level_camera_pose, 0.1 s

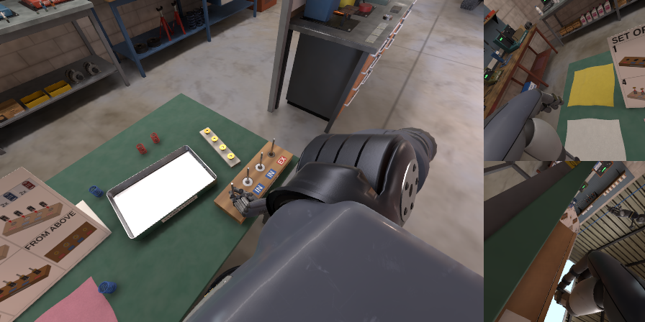R -26 595 291, -72 -3 69, -69 -4 -72, 0, tips 16 38 124, 17 55 126, 7 45 63, -11 43 56, -22 42 51. L -605 334 -295, 0 100 0, 100 0 -9, 96, tips 15 12 123, 21 -106 124, 4 -106 125, -13 -107 122, -28 -104 102. Base. Head -50 55. Camera 675, 0 82 57, 100 0 0
R494649323428497569431496428000t500500500i500500500m500500500r500500500l500500500 L349584176500600500600500491096t500500500i500500500m500500500r500500500l500500500 B500500500 E500500

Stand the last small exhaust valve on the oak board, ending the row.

Rt500497500i500502500l501499501
